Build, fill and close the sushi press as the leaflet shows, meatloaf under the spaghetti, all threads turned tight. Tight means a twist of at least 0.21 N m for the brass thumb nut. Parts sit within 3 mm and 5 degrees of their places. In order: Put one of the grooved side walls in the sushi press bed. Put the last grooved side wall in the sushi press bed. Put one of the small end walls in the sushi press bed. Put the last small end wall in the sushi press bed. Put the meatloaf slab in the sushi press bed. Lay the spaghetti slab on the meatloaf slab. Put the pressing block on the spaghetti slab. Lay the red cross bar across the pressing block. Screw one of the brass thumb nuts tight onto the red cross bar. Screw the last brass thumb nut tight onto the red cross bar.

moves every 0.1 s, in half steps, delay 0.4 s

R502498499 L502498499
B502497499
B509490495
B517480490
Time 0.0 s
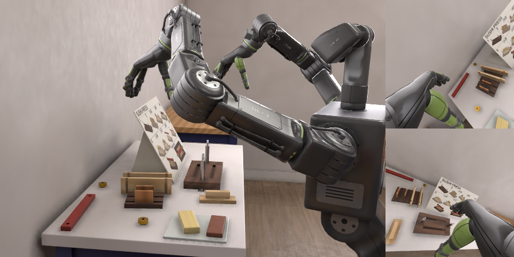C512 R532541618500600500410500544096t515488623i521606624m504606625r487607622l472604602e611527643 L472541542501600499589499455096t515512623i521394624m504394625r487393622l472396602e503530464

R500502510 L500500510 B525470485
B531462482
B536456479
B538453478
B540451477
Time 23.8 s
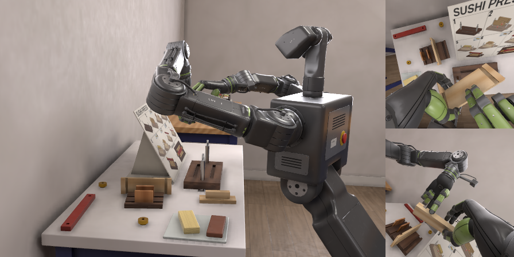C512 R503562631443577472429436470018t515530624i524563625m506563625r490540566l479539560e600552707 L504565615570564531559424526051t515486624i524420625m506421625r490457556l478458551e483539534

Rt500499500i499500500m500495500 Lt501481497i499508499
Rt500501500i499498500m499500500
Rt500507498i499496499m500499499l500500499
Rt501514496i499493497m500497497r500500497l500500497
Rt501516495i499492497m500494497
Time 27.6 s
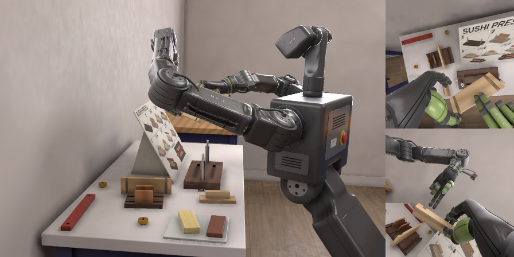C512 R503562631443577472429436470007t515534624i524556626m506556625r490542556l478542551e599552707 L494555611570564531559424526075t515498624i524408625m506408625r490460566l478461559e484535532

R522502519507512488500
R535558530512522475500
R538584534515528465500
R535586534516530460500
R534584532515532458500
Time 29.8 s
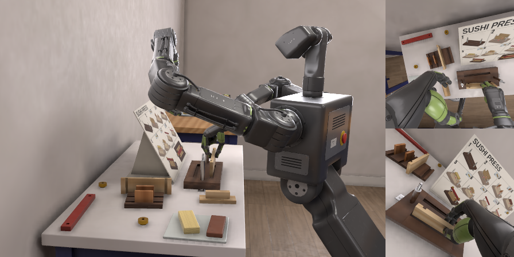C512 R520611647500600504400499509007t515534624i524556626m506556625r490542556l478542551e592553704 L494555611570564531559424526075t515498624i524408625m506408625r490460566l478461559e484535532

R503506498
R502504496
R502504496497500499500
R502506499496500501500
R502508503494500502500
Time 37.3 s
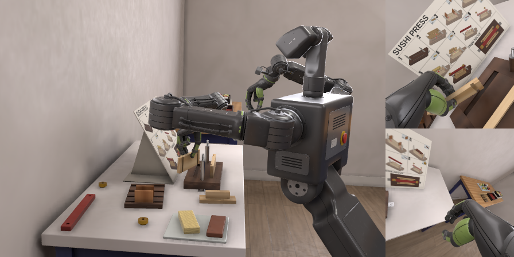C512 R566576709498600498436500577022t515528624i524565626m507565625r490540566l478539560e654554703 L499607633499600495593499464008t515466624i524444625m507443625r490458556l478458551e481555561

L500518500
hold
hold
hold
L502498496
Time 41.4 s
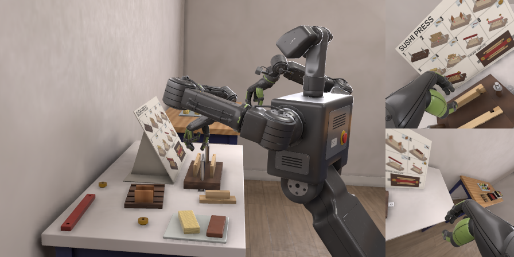C512 R566576709498600498436501577022t515528624i524565626m507565625r490540566l478539560e654554703 L505604646502600499599498490022t515472624i524435625m507435625r490459565l478460558e489544578

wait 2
L497474488501500502500t500498500i500502500m500501500
L488454472503504501500t501493499i499504499m500503499r500500499l500500499e494466463
L469470437507522500500t500498500i500501500m500501500r500501500l501500500e473474407
L453498406511540498500t500494498i500503499m500503499r500500499l500500499e454504347
L445512395515552494500t499500500i500501500m499500500r500500501l500500501e460534314
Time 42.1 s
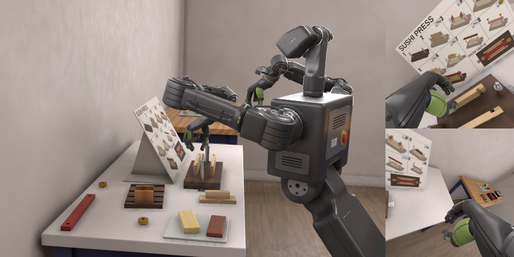C512 R566576709498600498436500577022t515528624i524565626m507565625r490540566l478539560e654554703 L505604645502600499599498490022t515472624i524435625m507435625r490459566l479461560e489544578

R498496494 L448514400517556493500t500495498i500503499m500503499r500500499l500500499e483548301
L448514400516560491500t501491498i499504499m500504499r500500497l501500497e512558295
L449512401516560491500l501500497e542556306
L452510409513554491500t500507502i500497501m500497501r500500502l500500502e556550341
L453510418512550489500t499510503m500496502r500500502l500500502
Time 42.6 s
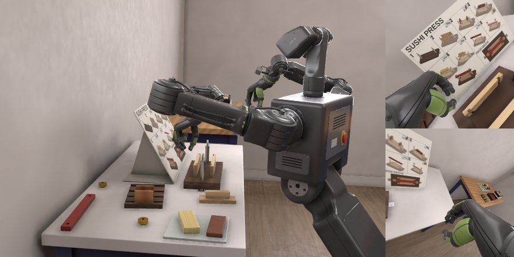C512 R566576708498600498436500577022t515528624i524565626m507565625r490540566l478539560e654554703 L494600626506600508591498459013t515466623i523439625m506437624r490460566l478461559e481543548

L455508424510548490500i501496501r500500502
L456508426508546490500r500500501l500500501
L457510427507546488500
L454512422505552487500
L450512413507556485500
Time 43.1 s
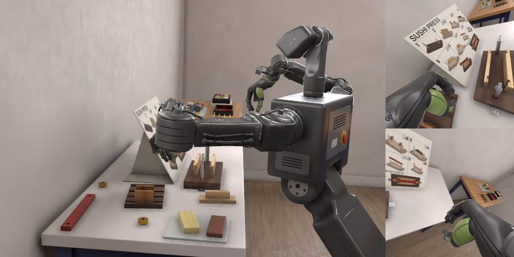C512 R566576708498600498436500577022t515528624i524565626m507565625r490540566l478539560e654554703 L481604602522597514559498419015t515468624i523438625m506437625r490460565l479461559e490557501

L453512414505550487500
L457512420503538491500
L470522443501524494500
L486534473
L499530491
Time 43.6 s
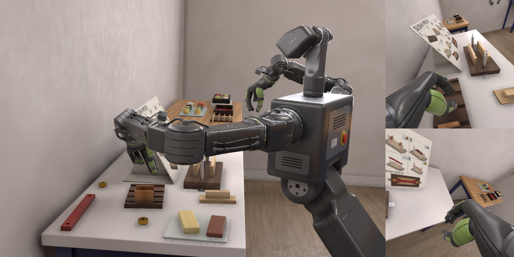C512 R566576708498600498436500577022t515528624i524565626m507565625r490540566l478539560e654554703 L468607580539592506517499401017t515469624i524437625m506437625r490460566l478461560e496562492

L502512499
hold
hold
hold
hold
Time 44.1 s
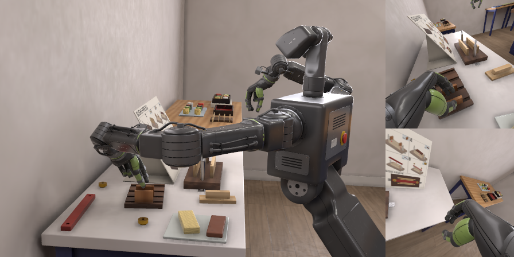C512 R566576708498600498436500577022t515528624i524565626m507565625r490540566l478539560e654554703 L463614570543590501502500400017t515469624i524437625m506437625r490460566l479461560e494564495

hold
L502498503
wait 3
Re500500500 L502506499500502500500e498494504
L501516497499502498500
L499522498
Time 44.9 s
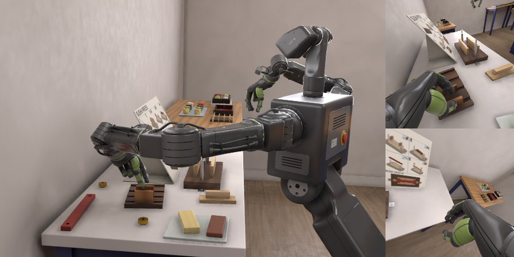C512 R566576708498600498436500577022t515528624i524565626m507565625r490540566l478539560e654554703 L463614571543590501503500400017t515469624i524437625m506437625r490460566l478461560e494564495

L502524499
L502522499
L502518499
L502510499
hold
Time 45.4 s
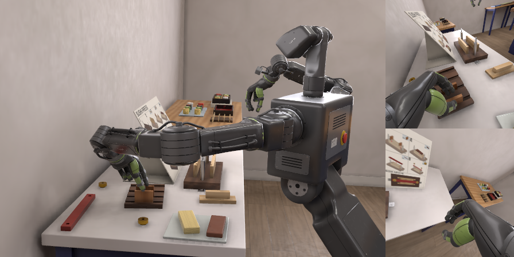C512 R566576708498600498436500577022t515528624i524565626m507565625r490540566l478539560e654554703 L462617570543590500502499400017t515469624i524437625m506437625r490460566l478461560e493564496

hold
hold
Lt500494500i500504500m500505500
hold
Lt500494500i500504500m500506500
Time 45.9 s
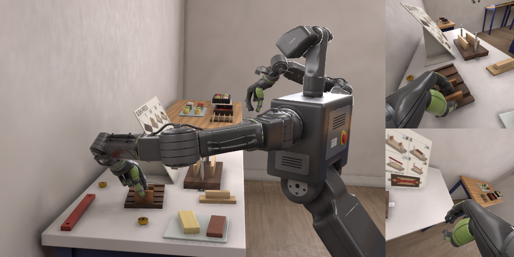C512 R566576708498600498436500577022t515528624i524565626m507565625r490540566l478539560e654554703 L462621570543590500502499400017t515469624i524437625m506437625r490460566l478461560e493565496

Lt500495500i500505500m500506500
Lt500495500m500506500
Lt500500499m500500499
Lt500494498i499501499m500503498r500500499
Lt501489496i499502499m499505497r500500497l500500498
Lt501486495i499504498m499507497l501500497
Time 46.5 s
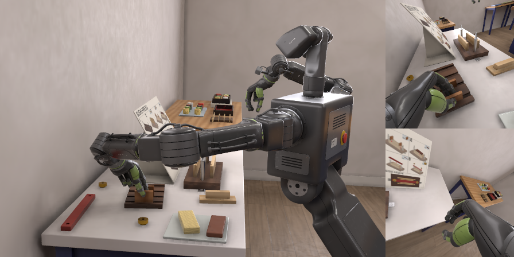C512 R566576708498600498436500577022t515528624i524565626m507565625r490540566l478539560e654554703 L462621570543590500502499400006t515464625i524443626m507443626r490460566l479461560e493565496

Lr500500497
Lt501488496i499505498r500500497l501499497
Lr500500497
Lr500500497l500500498
Lr500500497l500500498
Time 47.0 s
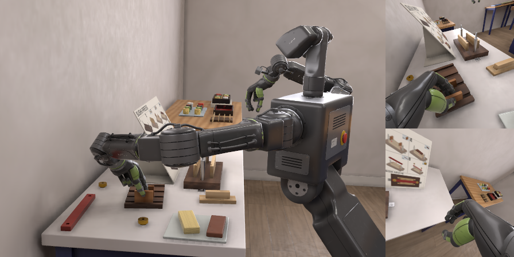C512 R566576708498600498436500577022t515528624i524565626m507565625r490540566l478539560e654554703 L463621570543590500502499400004t515462624i524443625m506443626r490460563l479461557e493565496

hold
L503484501r500499498l500499498
L503460501
L512436514
L532420539500502500500r499499499l500499498
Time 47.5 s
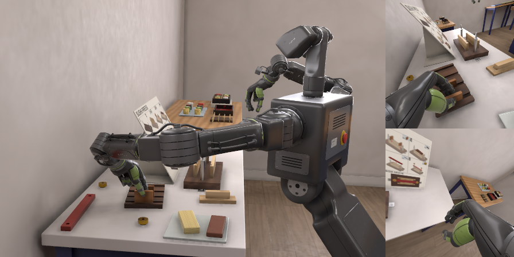C512 R566576708498600498436500577022t515528624i524565626m507565625r490540566l478539560e654554703 L463621570543590500502499400004t515462624i523443625m506444626r490460559l479460554e493565496

L552424561500506500500
L565438581500508500500e486480522
L572448591500508500500t501489496r500499499e480478531
L576452593500506500500e477476537
L575454592502506499500
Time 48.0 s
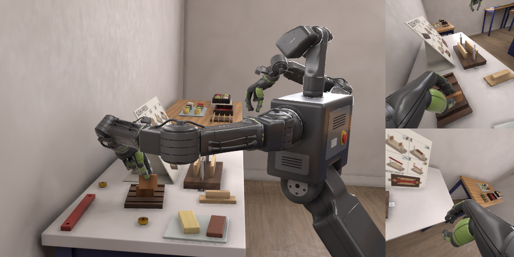C512 R566576708498600498436500577022t515528624i524565626m507565625r490540566l478539560e654554703 L467607576543590500501499400004t515462624i523443625m506444626r490459557l478459551e493563496

L575452592502508499500
L573454588500508500500
L573456588500508500500e474468571
L575468592502506499500e477468579
L577492591502506499500e481474581
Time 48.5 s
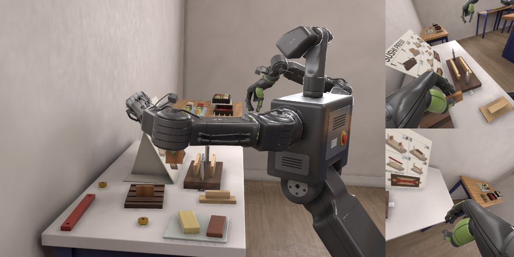C512 R566576709498600498436500577022t515528624i524565626m507565625r490540566l478539560e654554703 L487594600543590496494499400004t515462624i523443625m506444626r490458556l478458551e488557505

L561528572e484496569
L538560544503502501500e488518547
L517572518e492528517
L504562502
L499540498500500500500
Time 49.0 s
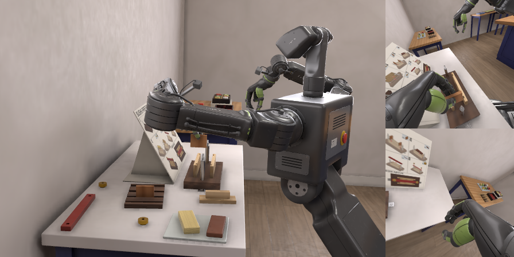C512 R566576709498600498436501577022t515528624i524565626m507565625r490540566l478539560e654554703 L507588624543590493487499401004t515462624i523443625m506444626r490458556l478458551e481549526

hold
L501502497
hold
hold
hold
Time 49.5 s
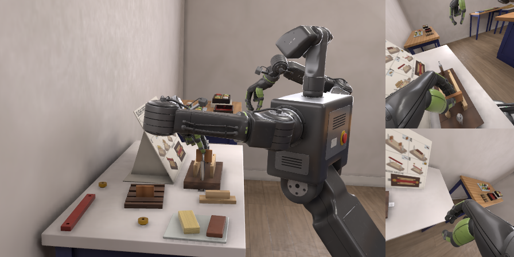C512 R566576708498600498436500577022t515528624i524565626m507565625r490540566l478539560e654554703 L511603629543590493486499401004t515462624i523443625m506444626r490458556l478458551e479555533

hold
L499498496
hold
L499498496
hold
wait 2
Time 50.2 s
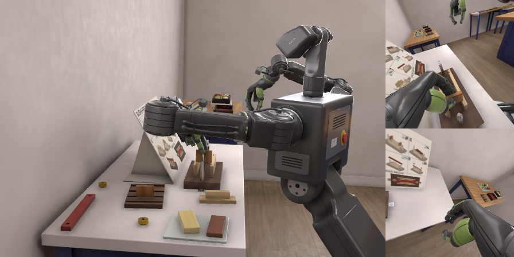C512 R566576709498600498436500577022t515528624i524565626m507565625r490540566l478539560e654554703 L511603628543590493486499401004t515462624i523443625m506444626r490458556l478458551e479555533

L501500497507500500500
L502502496512500499500
L502504496
L503502498
L502506499
L502508499
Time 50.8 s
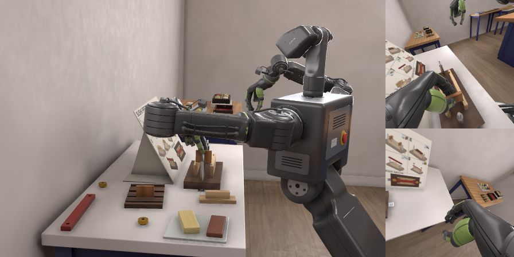C512 R566576709498600498436501577022t515528624i524565626m507565625r490540566l478539560e654554703 L511603628543590496486502401004t515462624i523443625m506444626r490458556l478458551e479556532

L501508497
L501508497
L501508497
L501508497
L501510497
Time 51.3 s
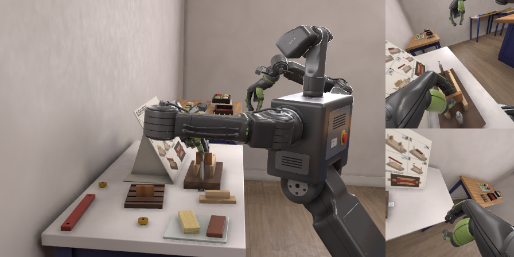C512 R566576709498600498436500577022t515528624i524565626m507565625r490540566l478539560e654554703 L511605628543590497486504401004t515462624i523443625m506444626r490458556l478458551e479558531

L501510497
L501508497
L501508497
L501508497
L501508497
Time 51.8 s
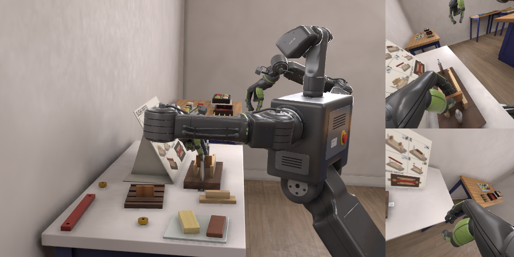C512 R566576709498600498436500577022t515528624i524565626m507565625r490540566l478539560e654554703 L511608628543590497486504401004t515462624i523443625m506444626r490458556l478458551e479559531

L502508499
L502510499
L501510497
L501508497
L499508498
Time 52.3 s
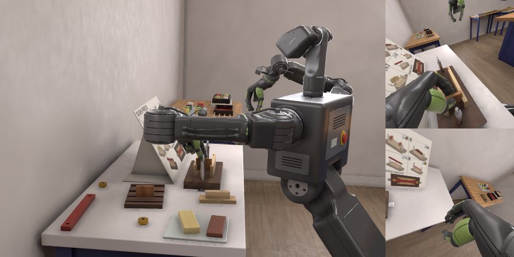C512 R566576709498600498436500577022t515528624i524565626m507565625r490540566l478539560e654554703 L511611628543590497486504401004t515462624i523443625m506444626r490458556l478458551e479560531

L501508497
L501508497
L501508497
L502510499e499500503
L502508499e499500503
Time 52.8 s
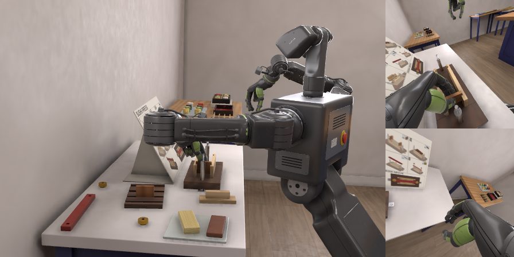C512 R566576709498600498436500577022t515528624i524565626m507565625r490540566l478539560e654554703 L511614628543590498486504401004t515462624i523443625m506444626r490458556l478458551e479562531

Lt500490497i499506498r500499500e500500500
L501500497
hold
hold
Lt500492498i499504499m500505498
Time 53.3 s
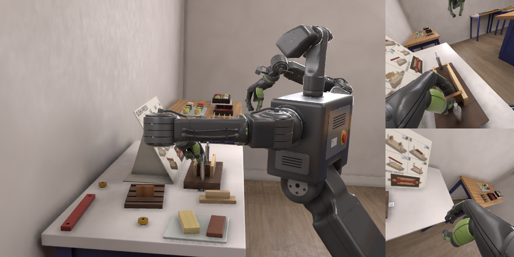C512 R566576709498600498436501577022t515528624i524565626m507565625r490540566l478539560e654554703 L511616628543590498486504401004t515462624i523443625m506444626r490458556l478458551e479563531

L501496497t500497499i500501499m500502499
Lt500501500i500499500m500499500
L501492497t500503500i500497500m500497500
L501472497t500505500i500495500m500495500
L501444497t500508500i500492500m500491500r500502503l500501504
L494410495t500506500i500494500m500493500r500503504l500501503e504460495
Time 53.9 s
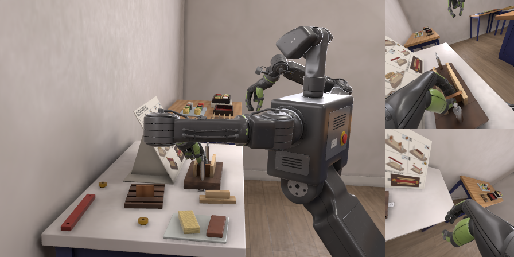C512 R566576709498600498436500577022t515528624i524565626m507565625r490540566l478539560e654554703 L511616628543590497486504401005t515463625i524443625m506444626r490457556l478458551e479563531

L482388491r500502506l501502505e506450491
L453390481500498500500l500500503
L425410472498494501500l500500503
L401454461497492499500r500500502l500500503
L387494452497492499500r500500502l500500502
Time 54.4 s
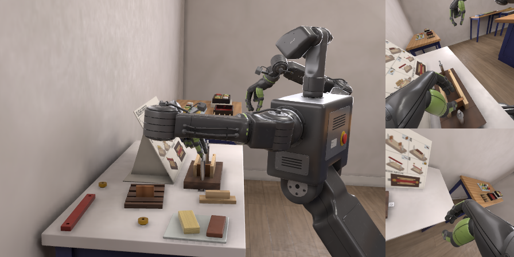C512 R566576709498600498436500577022t515528624i524565626m507565625r490540566l478539560e654554703 L509601628543590498486504401022t515471625i523435625m506435626r490460560l478459554e479558530

L387520437497492499500r500500502e505516472
L398526422498492501500r500500502l501500501e508514463
L418526406498492501500e515514448
L437528390497492499500
L451534383497492499500l500501501
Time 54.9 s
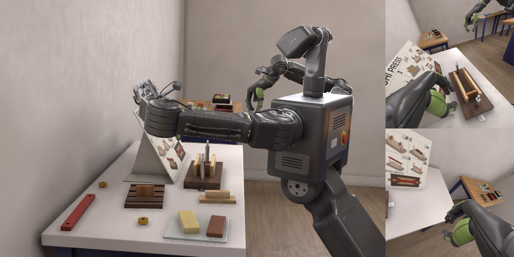C512 R566576709498600498436501577022t515528624i524565626m507565625r490540566l478539560e654554703 L485588619543590499492502400023t515472624i523435625m506434626r490460564l478460558e481554525

L461544386497494502500
L474564413497496502500
L485578447
L494570477e506516491
L500552493e501508497
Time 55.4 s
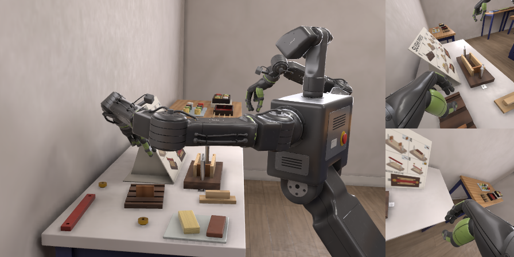C512 R566576708498600498436500577022t515528624i524565626m507565625r490540566l478539560e654555703 L465597592543590501500501400023t515472624i523435625m506434626r490460566l479461560e486559510

L502528499500498500500e498504501
hold
hold
L502498499
L502500499t500495500i500504501m500506500
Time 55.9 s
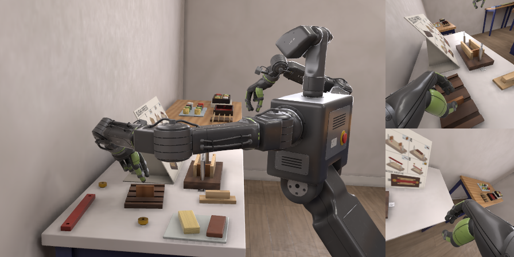C512 R566576709498600498436501577022t515528624i524565626m507565625r490540566l478539560e654554703 L462614582543590500501500400023t515472624i523435625m506434626r490460566l479461560e489564503

L504510499
L504522499t500495500i500505500m500506500
L503528498t500495500i500507500m500506500
L502526499t500495500i500507500m500506500
L502518499t500495500i500506500m500506500
L502508499t500499499i500506499m500502499
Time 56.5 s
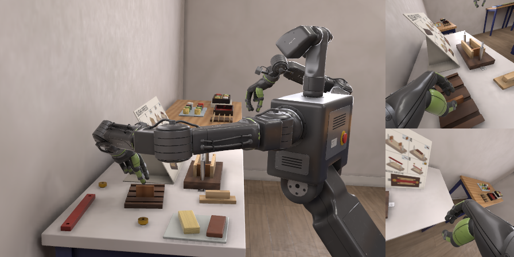C512 R566576708498600498436500577022t515528624i524565626m507565625r490540566l478539560e654554703 L462615582543590501502500400016t515468625i524437626m506439626r490460566l479461560e489564502

Lt501494498i500503498m500503498l500500499
Lt501489496i499504498m500504497r500500497l501500497
Lt501486496i499504498m499505498
Lr500500497l501499497
Lt501488496i498506498m499506497r500500497l501500497
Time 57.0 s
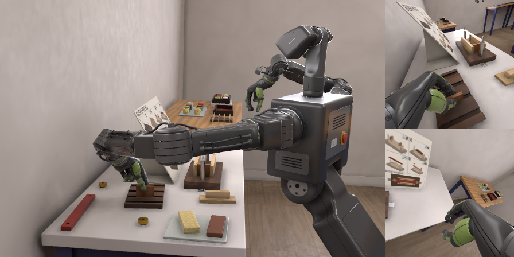C512 R566576708498600498436500577022t515528624i524565626m507565625r490540566l478539560e654554703 L462621582543590501502500400005t515465625i524445626m506445626r490460566l479461560e489566503

Lr500500497l500500498
Lr500500497l500500498
hold
L503498501i499506498r500499497l500499498
hold
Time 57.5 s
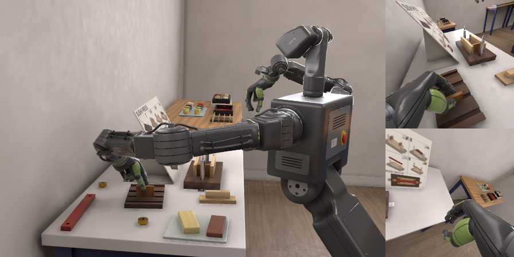C512 R566576708498600498436500577022t515528624i524565626m507565625r490540566l478539560e654554703 L462621582543590501502500400004t515463624i524445626m506445626r490460562l479460556e489566503

hold
L503470501r499499498l500499498
L506440505500502500500
L521416527
L537408554500502500500m500505498r500498499e491468518
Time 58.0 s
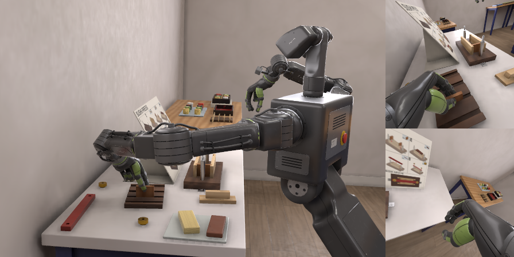C512 R566576708498600498436500577022t515528624i524565626m507565625r490540566l478539560e654554703 L462621582543590501502500400004t515463624i524445626m506445625r490459558l479460553e489566503

L555432584498506501500
L567466605500506500500
L572484613500506500500
L574490614500506500500e470484576
L574490614502506499500e473480584
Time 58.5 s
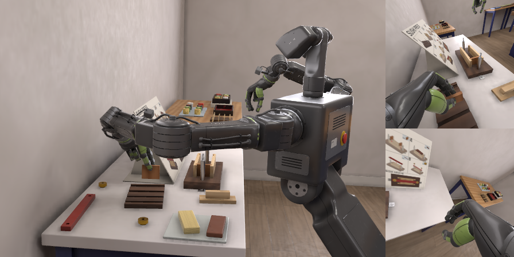C512 R566576708498600498436500577022t515528624i524565626m507565625r490540566l478539560e654554703 L468604590543590500500500400004t515463624i524445626m506445625r490458556l478459551e488562504

L574490614502506499500e477482591
L572492613500508500500e481488600
L571490611501508502500e489484607
L571490611503506501500
L572492608503504501500
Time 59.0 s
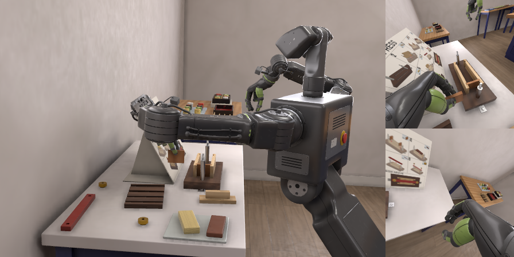C512 R566576709498600498436501577022t515528624i524565626m507565625r490540566l478539560e654554703 L488600621543590496494499400004t515463624i524445626m506445626r490457556l478459551e481557522

L566492600500504500500e512490606
L557498587e517490592
L536516556e513504561
L515534521503500501500e504516524
L503524501e500512507
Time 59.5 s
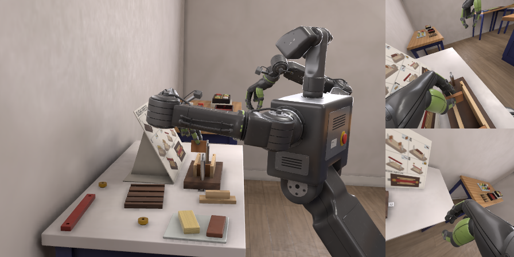C512 R566576709498600498436500577022t515528624i524565626m507565625r490540566l478539560e654555703 L508598651543590493487499401004t515463624i524445626m506445626r490457556l478459551e479554551

L499506496e499506503
hold
hold
hold
L499498496503498498500
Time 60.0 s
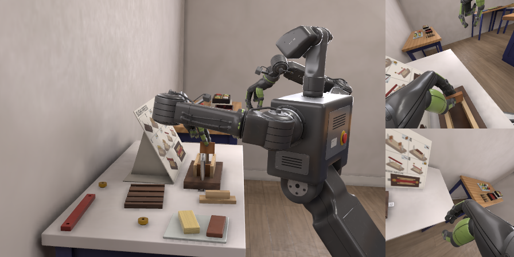C512 R566576709498600498436500577022t515528624i524565626m507565625r490540566l478539560e653554703 L515603661542590493486499401004t515463624i524445626m506445626r490457556l478459551e482554565

L497498495506494498500
L497500495
L499502496502498499500
L502506499
L502506499
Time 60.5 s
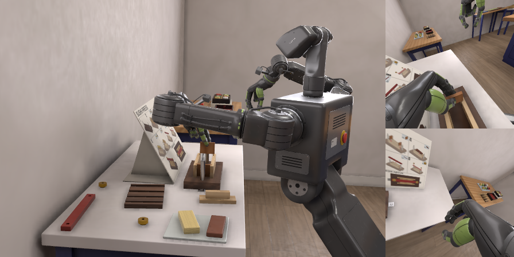C512 R566576709498600498436501577022t515528624i524565626m507565625r490540566l478539560e654554703 L515603662543590495487501401004t515463624i524445626m506445626r490457556l478459551e482555565

L501508497
L499508496
L501508497
L501508497
L501510497
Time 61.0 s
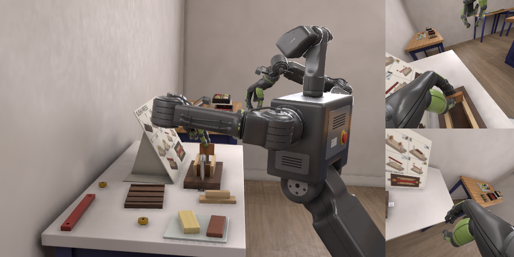C512 R566576709498600498436500577022t515528624i524565626m507565625r490540566l478539560e654554703 L514605662544590497489502401004t515463624i524445626m506445626r490457556l478459551e481556564

L501508497
L501508497
L501508497
L501508497
L501508497
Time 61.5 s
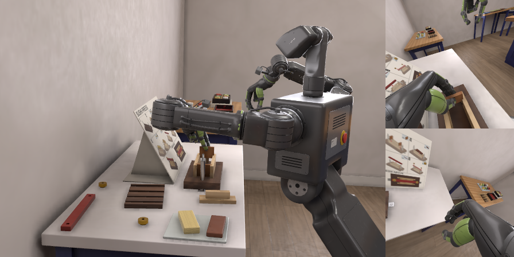C512 R566576709498600498436500577022t515528624i524565626m507565625r490540566l478539560e654554703 L514608661544590497489502401004t515463624i524445626m506445626r490457556l478459551e481558564

L501508497
L501508497
L501508497
L501508497
L501508497
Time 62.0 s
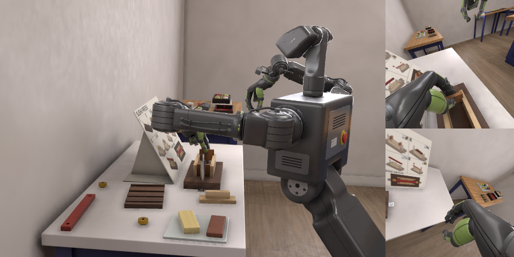C512 R566576709498600498436500577022t515528624i524565626m507565625r490540566l478539560e654554703 L514611661544590497489502401004t515463624i524445626m506445626r490457556l478459551e481560564

L501508497
L501510497
L501510497
L501508497
L501506497
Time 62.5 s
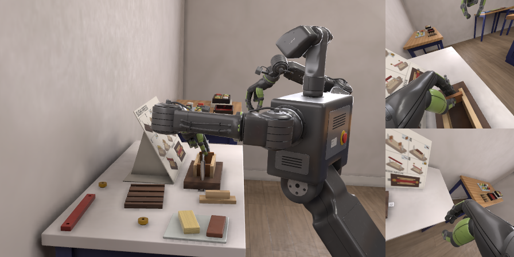C512 R566576709498600498436500577022t515528624i524565626m507565625r490540566l478539560e654554703 L514613661544590497489502401004t515463624i524445626m506445626r490457556l478459551e481561564

hold
L501500497
Lt500489497m500506497
hold
Lt500492498i499505499m500505498
